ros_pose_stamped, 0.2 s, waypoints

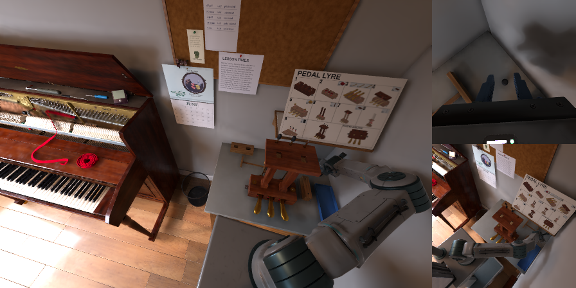R 682 -350 69, 45 -28 -85, -51 -86 1, 37. Base. Camera -2 171 921, 62 18 -76, 28 -96 0
pose: {position: {x: 0.6821, y: -0.3496, z: 0.0693}, orientation: {x: 0.927, y: -0.254, z: 0.264, w: 0.076}}
gripper: {position: 0.0366}
base: {forward: 0.0000, left: 0.0000, turn_left: 0.000}

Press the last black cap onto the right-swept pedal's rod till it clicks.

pose: {position: {x: 0.6820, y: -0.3493, z: 0.0694}, orientation: {x: 0.926, y: -0.256, z: 0.265, w: 0.076}}
